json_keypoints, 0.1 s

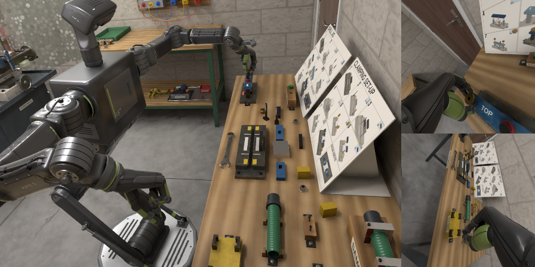R 452 -449 202, 36 -20 -91, 40 91 -4, 0, tips 14 37 123, 19 48 125, 6 44 68, -10 41 60, -22 40 55. L 422 601 99, 0 -1 -100, -38 -92 1, 24, tips 15 -29 124, 24 -67 125, 6 -68 124, -10 -40 65, -21 -39 58. Base. Camera 748 -837 703, -34 77 -54, 94 33 -12
{"right": {"points": [409.7, -425.5, 311.7, 448.3, -458.4, 202.4, 456.4, -440.1, 201.6], "thumb": [13.8, 37.2, 123.3], "index": [18.6, 48.2, 124.7], "middle": [6.1, 43.8, 68.1], "ring": [-9.8, 41.4, 60.3], "little": [-21.8, 39.6, 54.8]}, "left": {"points": [422.0, 601.9, 219.2, 413.9, 580.4, 99.4, 430.7, 620.9, 99.0], "thumb": [14.8, -28.5, 123.9], "index": [24.1, -66.7, 124.7], "middle": [6.5, -67.9, 124.5], "ring": [-9.6, -40.1, 64.7], "little": [-21.3, -39.3, 58.3]}, "base": [0.0, 0.0, 0.000]}

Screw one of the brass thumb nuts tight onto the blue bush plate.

{"right": {"points": [411.3, -426.0, 310.6, 449.6, -458.8, 201.2, 457.6, -440.5, 200.4], "thumb": [14.8, 39.3, 122.0], "index": [18.3, 50.2, 124.7], "middle": [6.1, 43.8, 68.0], "ring": [-10.0, 41.6, 60.5], "little": [-21.0, 40.1, 55.5]}, "left": {"points": [424.4, 601.5, 219.4, 417.2, 589.4, 99.5, 429.8, 612.9, 99.3], "thumb": [17.3, -49.6, 117.1], "index": [22.1, -56.8, 122.3], "middle": [5.4, -58.5, 121.7], "ring": [-9.6, -40.3, 61.7], "little": [-20.6, -39.6, 56.1]}, "base": [-0.1, 0.0, 0.000]}
